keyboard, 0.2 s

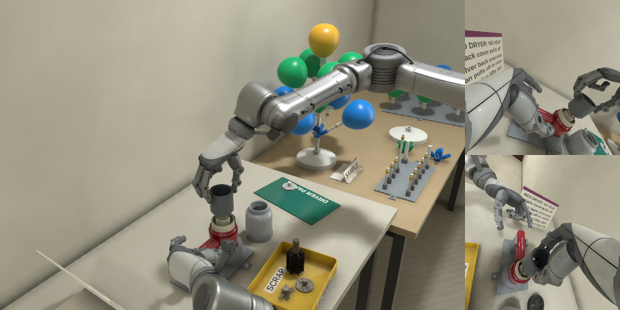R -48 535 832, 0 100 2, -92 0 -40, 50, tips 13 17 134, 26 84 136, 7 84 135, -11 46 60. L -88 583 704, 27 34 90, 96 0 -29, 55, tips 11 -2 134, 16 -100 135, 6 -47 80, -11 -44 71. Base. Camera 735, -2 46 89, 100 4 0

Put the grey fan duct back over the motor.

R> f5 x15
